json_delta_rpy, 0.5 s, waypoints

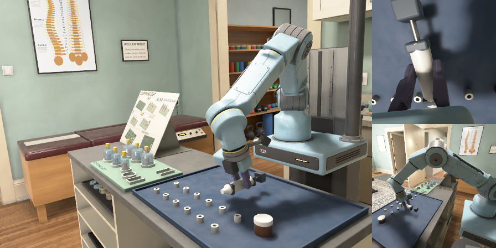R 562 223 62, -34 -2 -94, -5 100 0, 26. Base. Camera 1108 762 373, -55 -81 -18, -82 57 -6

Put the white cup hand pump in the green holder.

{"arm": {"position": {"x": 65.6, "y": -180.6, "z": -0.3}, "rotation": {"roll": -0.2, "pitch": -0.1, "yaw": -2.1}, "grip": 0.27}, "base": {"forward": 0.1, "left": -0.1, "turn_left": 0.0}}
